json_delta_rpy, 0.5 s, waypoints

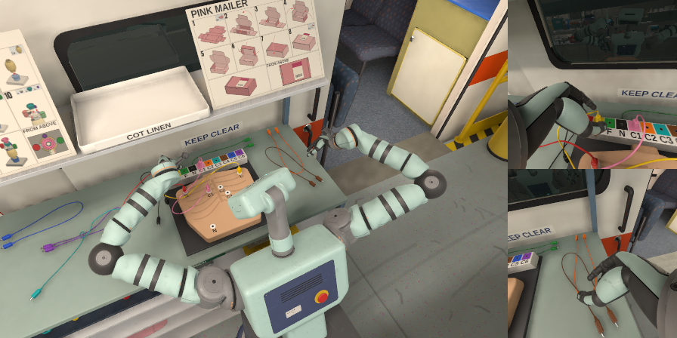R 486 -314 141, 17 71 -69, 79 -52 -33, 15, tips 13 18 104, 13 55 105, 5 37 62. L 628 174 176, 32 -55 -77, -87 -49 -1, 17, tips 13 -19 104, 13 -60 105, 5 -37 61. Base. Camera -226 263 1096, 58 -27 -76, -44 -90 -2

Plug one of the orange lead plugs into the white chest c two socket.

{"right": {"position": {"x": 39.3, "y": -3.2, "z": -0.6}, "rotation": {"roll": 22.7, "pitch": 11.6, "yaw": -17.7}, "grip": 0.20, "thumb": {"thumb_x": 0.0, "thumb_y": 1.0, "thumb_z": 0.2}, "index": {"index_x": -0.4, "index_y": 4.4, "index_z": 1.1}, "middle": {"middle_x": -0.1, "middle_y": 0.1, "middle_z": 0.4}}, "left": {"position": {"x": -72.0, "y": 125.9, "z": 5.2}, "rotation": {"roll": 5.3, "pitch": 3.2, "yaw": -7.0}, "thumb": {"thumb_x": 0.4, "thumb_y": -0.1, "thumb_z": -0.4}, "index": {"index_x": 0.0, "index_y": 0.1, "index_z": 0.0}, "middle": {"middle_x": 0.0, "middle_y": 0.3, "middle_z": 1.6}}, "base": {"forward": 0.1, "left": 0.0, "turn_left": 0.0}}
